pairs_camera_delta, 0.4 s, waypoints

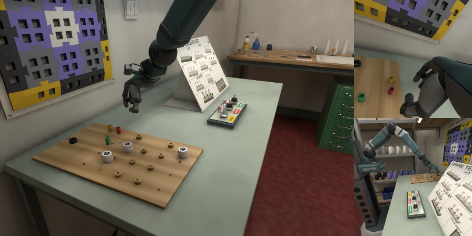R -157 -24 736, -24 93 27, -51 -36 78, 19, tips 17 23 106, 17 71 108, 7 44 74. Base. Camera 375, 0 -91 -42

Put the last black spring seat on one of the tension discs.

position x=-138 y=+39 z=-50 rotation rx=+0.1 ry=-9.4 rz=-4.7 grip=+1 thumb thumb_x=+0 thumb_y=-1 thumb_z=+0 index index_x=+0 index_y=+0 index_z=+0 middle middle_x=+0 middle_y=+0 middle_z=+0 | base forward=+0 left=+0 turn_left=+0.0
